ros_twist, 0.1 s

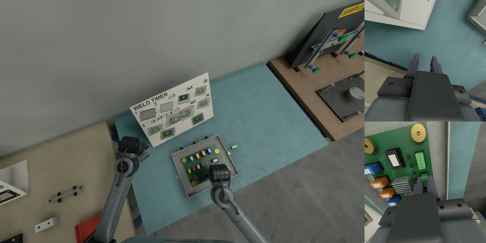R 239 -141 896, 0 0 -100, -91 -42 0, 14. L 330 209 936, 0 0 -100, -73 -68 0, 32. Base. Camera 216 2 1713, 36 1 -93, 3 -100 0

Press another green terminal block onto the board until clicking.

right_twist: {linear: {x: 0.000, y: 0.000, z: 0.000}, angular: {x: 0.00, y: 0.00, z: 0.00}}
right_gripper: {position: 0.007}
left_twist: {linear: {x: 0.000, y: 0.000, z: 0.000}, angular: {x: 0.00, y: 0.00, z: 0.00}}
left_gripper: {position: 0.032}
cmd_vel: {linear: {x: 0.000, y: 0.000}, angular: {z: 0.00}}
